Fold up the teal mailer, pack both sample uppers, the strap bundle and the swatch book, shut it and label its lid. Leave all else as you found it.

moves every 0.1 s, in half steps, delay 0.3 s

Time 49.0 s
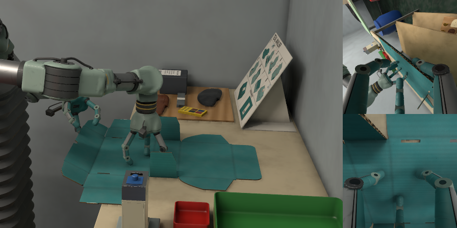C520 R486668636499600500416499554076t500453647i540523647m460523646e437597589 L438656668540549422478587543054t500539648i528483647m471483646e373657764

Rt500501500 L583490481538510487500t500490498
Ri497499502 L582506483537508491500t500491498
Ri498499502 L576518486531506494500
Rt500500501m487504502 L565528488525502497500
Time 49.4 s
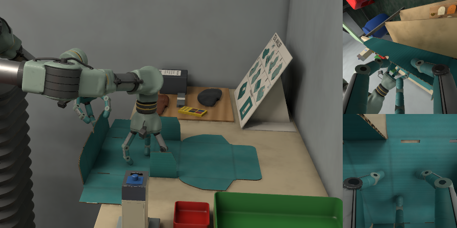C520 R486668636499600501416499554076t500454646i539523646m459522646e437597589 L448650666541561432489577563051t500536647i528483647m471483646e394649760

Rm488504502 L552532493520500500500
L540530494514500503500t500502501
Ri499499502 L527522496508500503500t500504502
Rm488505501 L520514497t500506503
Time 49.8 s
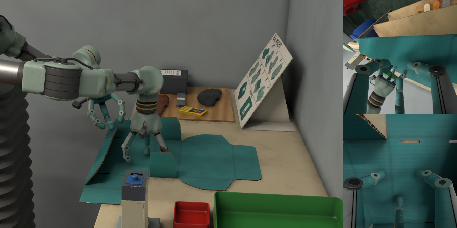C520 R486668636499600501416499555076t500454646i539523646m459522646e437597589 L460653664541571442493565575046t500527645i528483647m471483646e407642755

Lt500508504
Rt500501500 Lt500510504
Ri500499502m489506501 Lt500512504
Lt500514504
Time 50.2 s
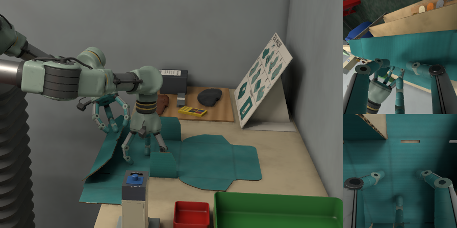C520 R486668636500600500416499555076t500453647i539523646m459522647e437597589 L462655664539574446492561579044t500525644i528483647m471483646e411641752

Lt500515505
Ri501500502m489507502 Lt500516505
L506506500497500497500t500517505
Rm490507502 L494498503493500496500t500518504
Ri502500502 L470484507484500496500t500519504e466514528
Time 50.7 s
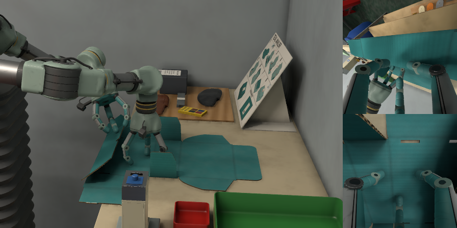C520 R486668636500600500416499555076t500454647i539523646m459522647e437597589 L462655664539575446492561579045t500526644i528483647m471483646e411641752

Rm490507501 L443474512475500497500t500518503e445522541
L422474516465496502500t500514502
Rm490506501 L414484522460494509500t500506501
Ri502498502 L422500536470494510500t500501500
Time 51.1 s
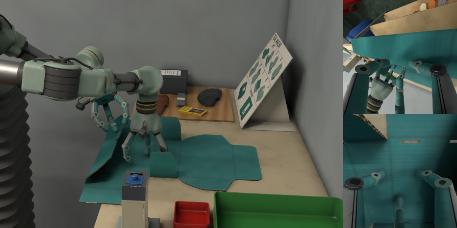C520 R487668636499600501416499555076t500455647i539524646m459523647e437597589 L461654664541572444493564577050t500534647i528483647m471483646e409641753

L441514554486498509500t500496500
L468522581509504506500t500490498
L491526600528508503500t500489498
Rt500499500i502498502 L503524610538514498500t500492498
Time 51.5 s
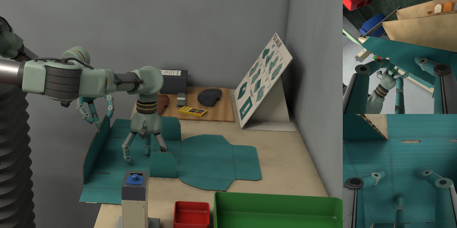C520 R487668636500600501417499555076t500455647i540524646m460523647e437597589 L448650667541561432489577563058t500546649i528483647m471483646e395648761

L506520607541518496500t500496499e490410575
L506514596540524491500e492408568
Ri502498502 L507506583535530490500e493414558
L510502572532534487500
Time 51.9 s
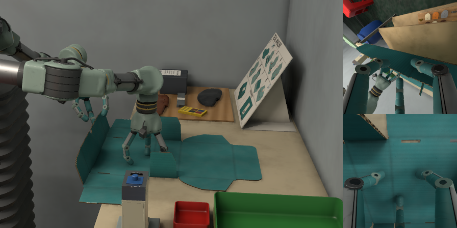C520 R487668636500600501417499555076t500454647i540524646m460523646e437597589 L444654682538568438490570571051t500535647i528483647m471483646e387641773

L513500561530536487500
L520500540528538486500
L528500517527538487500
L530502498521534490500
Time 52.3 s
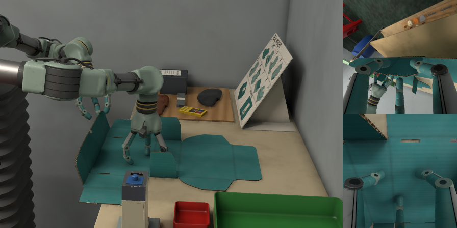C520 R487668636499600501417499555076t500454647i540523646m460523646e437597589 L444656698533578448506554584050t500534647i528483647m471483646e385626783

L527502490518526493500
L517502491
hold
L503498497501502499500
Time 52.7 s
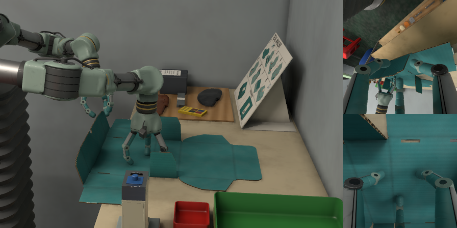C520 R487668636499600501417499555076t500454646i540523646m460523646e437597589 L448657703529584453528539588050t500534647i528483647m471483646e389621784

hold
hold
L501500499
L508502500
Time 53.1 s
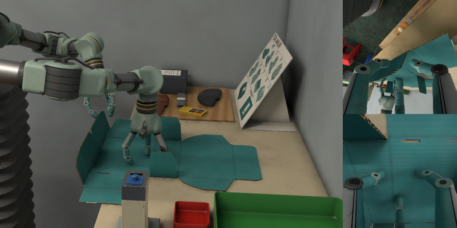C520 R487668636499600501417499555076t500454646i540523646m460523646e437597589 L450657702527585456534534587050t500534647i528483647m471483646e392621782

L520504500501502501500
L537502500
Ri503498502 L555500498501504504500
L566496493503502506500
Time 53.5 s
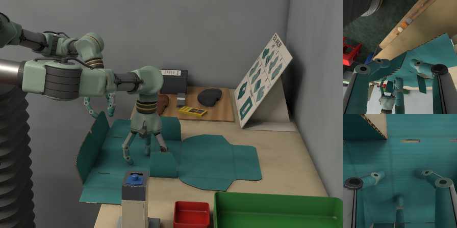C520 R487668636499600501417499555076t500454646i540523646m460523646e437597589 L450657702527585456535534587050t500534647i528483647m471483646e392621782

L573494486503502508500
L572490476506502508500
L565490463506502511500
L552488450507502510500i498501499
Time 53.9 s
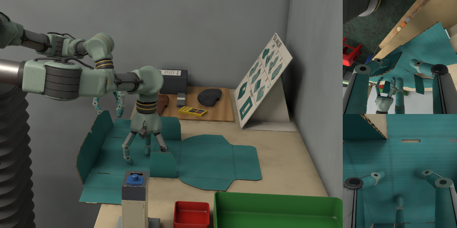C520 R487668636499600501417499555076t500454646i540523646m460523646e437597589 L459657702524586456535534587051t500534647i530483647m471483646e397621779

Rm489507502 L536486438507502513500i497501499
L521486431507502513500
L502488426507502513500i497500499
L487492428506502511500i497499500
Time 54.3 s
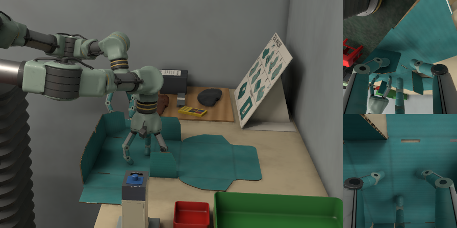C520 R487668636499600501417499555076t500454646i540523646m460523646e437597589 L469656696518589458535534587051t500534647i531484647m471483646e409620770

Ri502497503 L473498431506502511500i497499500
L462504437506502511500i498498500
L453510442506502511500
L452516452506500511500
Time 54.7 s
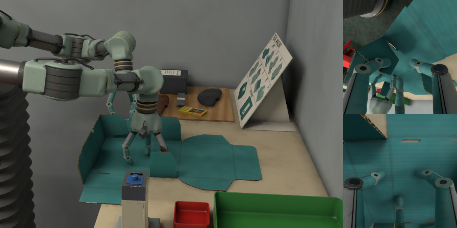C520 R487668636499600501417499555076t500454646i540523646m460523646e437597589 L469654685511592461533533588049t500534647i528485646m471483646e419618760

L455518463506500511500i500498501
L465516476i501498501
Rm488508501 L477510486i502498501
R494534497 L494502497
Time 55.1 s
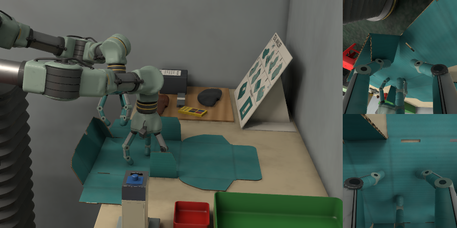C520 R487668636499600501417499555076t500454647i540523647m460523647e437596589 L461656676505593464532532589049t500534647i526484646m471483646e423619754

R490522499 L513494507i502498500
R486502497t500497501i505499502m486509501 L533484524499500496500i502499500
R480478497 L550476544496500490500i502499500
R470454493503502494500t500499500i507501501m490508500 L553470563494498486500i502500500
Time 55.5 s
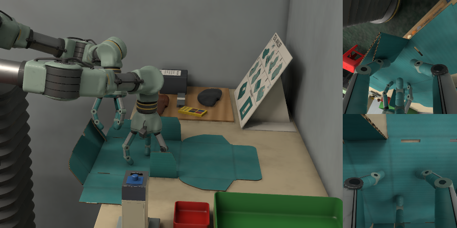C520 R487668636499600500417499555076t500454647i540523647m460523647e437596589 L458657673502594465531532589049t500534647i527483647m471483646e423620753

R460432486506508491500i506502500m499502500 L540466579493498484500
R448424473514516489500t500503499i497501498m504497499 L523452576494498486500i500501500
R438432461518524487500i497502498m507495499 L509430554496498490500
R435438452524528487500t500505500i495501499m508495499 L503422511503498497500i499501500
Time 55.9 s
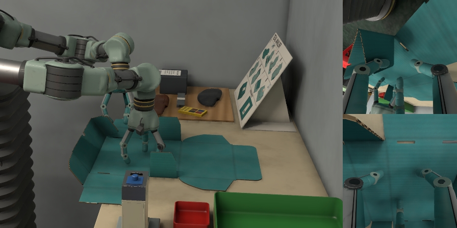C520 R484665636500600501417500555090t500452647i544522649m447531648e436594586 L466654681507593463532533589051t500534647i529482647m471483646e422618756

R432442449525530486500i495499500m510494500 L503436463513496504500
R432446447527532487500t500505500m510494500 L502464421523494511500t500502500i502499500m497499500
R429450447527532487500i496497500m509494500 L504492394530492515500
R426462441527534490500t500505500i495497500m504497500 L504510383534490517500t500505500i505498500m495498500
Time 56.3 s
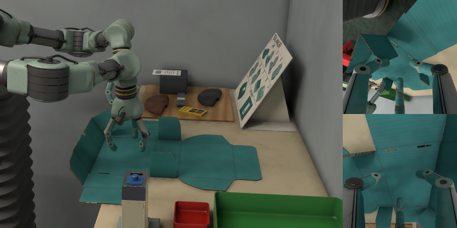C520 R475653630508599511425499566080t500456647i541524647m455526647e432590568 L468644689512592462533532589051t500534647i529483647m471483646e419612764

R425476437528536494500m504497500 L502522378537490517500m497498500
R422492431528538500500t500504500i495497500m505498500 L507536383533490513500t500505500i505497500m495497500
R423500430530538501500m505498500 L511558390528492508500i503498500m497498500
R422506428528538503500t500508498i490494497m509495498 L517578401523494503500t500505500i504497500m495497500
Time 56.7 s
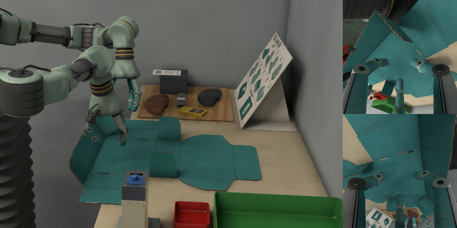C520 R464646621519595523438493579065t500461647i535520647m464521647e421591548 L469643673505597478526520594058t500537647i532481647m468482646e431605747

R422506428528538503500t500502500i498499500m503498500 L518592411518494501500m497498500
R426514435527536501500t500504500i495497499m505497499e381518424 L514592429513496499500t500505500i504498500m496498500
R439524445524530501500t500499501i502501501m499500501 L510586453508496497500t500503500e497534426
R456540462517522500500i501500500m500500501 L504572476m498499500
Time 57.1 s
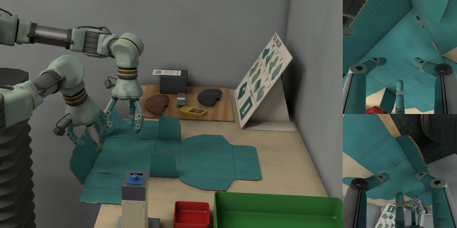C520 R451646609525591534457479588050t500467646i528516646m471517646e405598530 L472653654500600494521505598068t500542647i536479647m463479646e440602723

R476558479510512501500 L501556493
R490560493 L500542500
R499550499 L499534501
R500530500 L500538503
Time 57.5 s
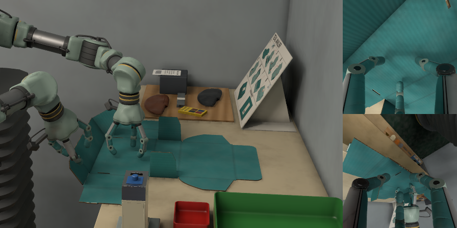C520 R442651600531586541473467590050t500467647i529516646m471516647e386601519 L474667646500600500519500598075t500546647i539477647m461477646e440608709

L500544503i500499501
Li500498502m499498501
L500544506i500497502
hold
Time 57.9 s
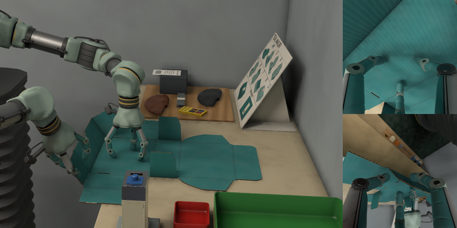C520 R441658599531586541474466590050t500467647i529516646m471516647e383604518 L474669646501600500519500598075t500547646i540479645m461478646e439609708

Li500496503
Lt500499501m498497502
hold
Li500495503
Lt500498501i500495503m498496502
R507502501 Lt500498502i500494504
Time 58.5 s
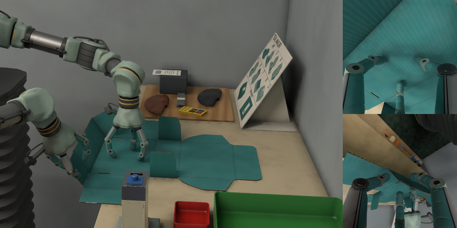C520 R441659599531586541474466590050t500467647i529516646m471516647e383605518 L474669646500600500519500598075t500547646i540479645m461478646e439609707

R518504501 Lm497496503
R535502498499500501500 L499546504m497496502
R551496497499500504500 Li500494503
R565488497497500506500 Lm496496502
R571486500497498508500 Lm496496501
R574484502496498510500i499500500 Li500493502
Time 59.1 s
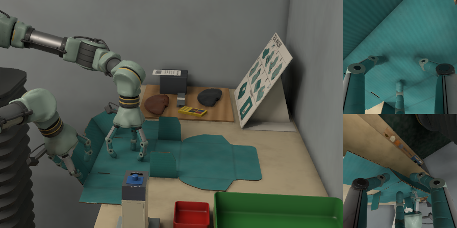C520 R443659599531586541474466590050t500467647i529516646m471516647e384605519 L474668646500600500519500598074t500546647i540478647m461478647e439609707

R574488508496498510500 Lt500499500
R571490519496500510500i498500500 Lm495495501
R565490534497500511500i497500500 Li500492502
R553488546496498513500i496500500e572484552
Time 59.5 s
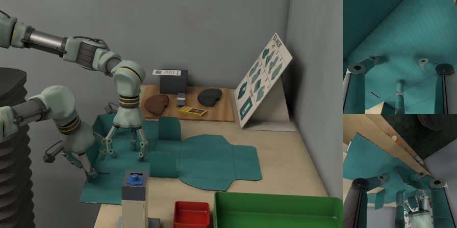C520 R454657599527588540475466591051t500467647i530517646m471516647e392605523 L474668646500600499519500598074t500546647i540478647m461478647e439609707

R540488559496498513500i495499500
R522488566494498511500i495500499 Lm494495501
R507490572496500510500
R492496571496500510500 Li500492502
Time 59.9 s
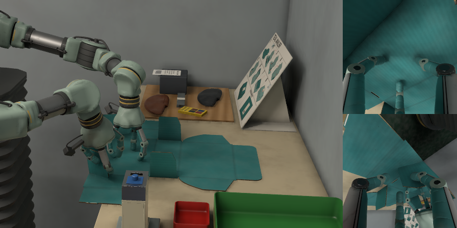C520 R464656604521590539476466591051t500467647i531517647m471516647e404604531 L474668646500600499519501598074t500546647i540478646m461477647e439609707

R481500568497498511500
R471506564497498511500i499502500 Li501491503
R462512558497498511500i500502500 Lt500500501
R458516548496500510500 Lm493495502
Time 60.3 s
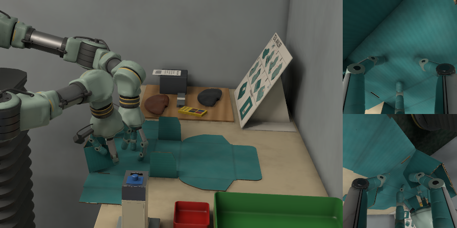C520 R466654615515592536477468592048t500467647i527515646m471516647e413602539 L474668646500600499519501598074t500545647i540478646m461477646e439609707

R461518537497500508500i502502501
R470516524499500507500 Lt500501500
R485510513i503502501 Li501491502
R499502501
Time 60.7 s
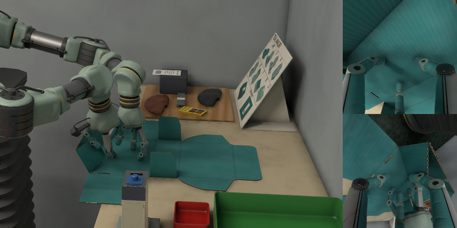C520 R460655625509593534478468592048t500467647i526516646m471516647e418603545 L474668646500600499519501598074t500545647i540477646m461477646e439609707

R513494490501500499500
R530486473503500494500i502501500 Lt500501501i501490502m492495501
R545478449503500489500i502500500
R546472428504502487500
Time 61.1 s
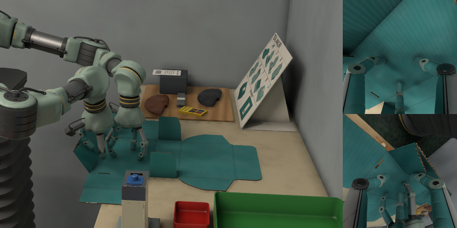C520 R456657628506594534479468592049t500467647i527517647m471516647e419604547 L474668646500600499519501598075t500546646i540478646m461477647e439610707

R536472412504502484500i502499500
R525462412504504487500i500499500 Li502490502
R524446425503504489500 Lt500502501
R541438447499508493500i499499500
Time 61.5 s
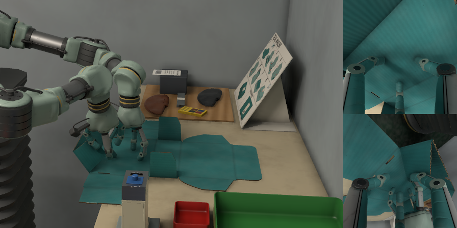C520 R462654621511593535478468592051t500467647i529518647m471516647e416602543 L474668646500600499519501598075t500545646i540477646m461477646e439610707

R572446473494514494500 Lm491494502
R600464492493522496500t500502500i497498499m504498499
R622480505491528494500t500508498i490495497m510494497 Li502489503
R629492509490530496500t500501499i498499499m502499499 Lt500502502
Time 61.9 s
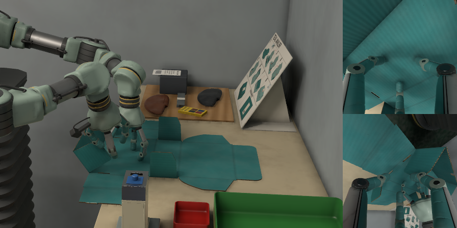C520 R466646608518591537478468592050t500467647i529517647m471516647e410598535 L474668646500600499519501598075t500546646i540478646m461477646e439609707

R629498512489530494500t500509497i489494496m511494496
R609506509491524494500t500501501i500500501m500500501
R581514507493518496500i500500502
R548518503496512496500t500501500i498499500m503498500 Lt500503501i503489502m490494501
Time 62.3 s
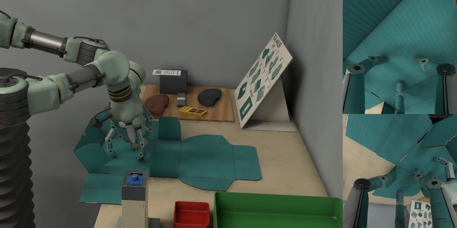C520 R485641608525592530490472595038t500472645i523513645m478513645e418595544 L474668646500600499519501598075t500546646i540477646m461477647e439609707

R524512501497506497500t500512496i485491493m516491493
Rt500502499i497498499m503498499
R504502499t500497502i505503503m493504503 Lt500503500
hold
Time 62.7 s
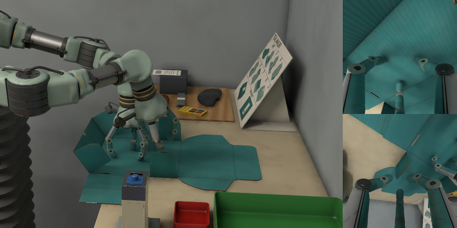C520 R500643609530593522501476597034t500473646i522512646m479512646e426594555 L474668646500600500519500598074t500545647i540477647m461477647e439609707

hold
L499546501501500499500t500503501i503488502m489494501
hold
R501502499 Lt500504501
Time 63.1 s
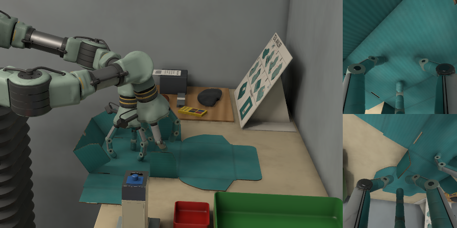C520 R501644609531593521501477597031t500475646i520512646m480512646e426594556 L474668646500600499519501598075t500545647i540477647m461477647e439609707

R503504497
Li504488502
R503502497 Lm489493501
hold
Li504488501
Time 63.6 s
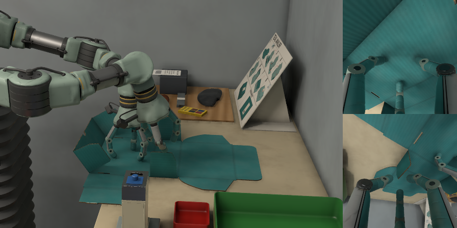C520 R501644609531593521501477597035t500474647i522513647m477513647e426594555 L474668646500600499519501598075t500546647i539477647m461477647e439609707

Lm488493501
Li504487501
R504508501
R508518503t500501500i499499500m501499500
R511532506i499500500 Lt500505501
R516542507t500504500i497498500m503498500
